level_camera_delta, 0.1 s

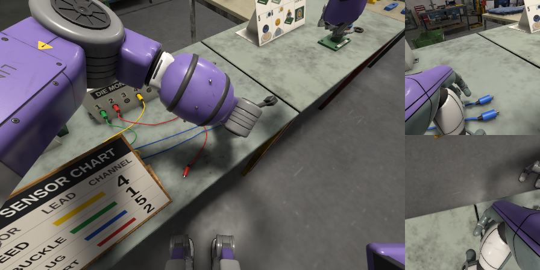R 316 167 447, 31 51 80, 13 81 -57, 16, tips 17 25 106, 17 68 108, 6 43 74, -10 40 66. L 113 440 344, 37 91 21, 51 0 -86, 42, tips 14 -8 119, 15 -86 119, 6 -44 74, -10 -40 66. Base. Head 0 59. Camera 488, 0 86 51, 100 0 0

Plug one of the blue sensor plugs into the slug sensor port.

R500500500500500500501t500500500i500500500m500500500r500500500 L503502499t500499499i500500500m500500500r500500500 B500500500
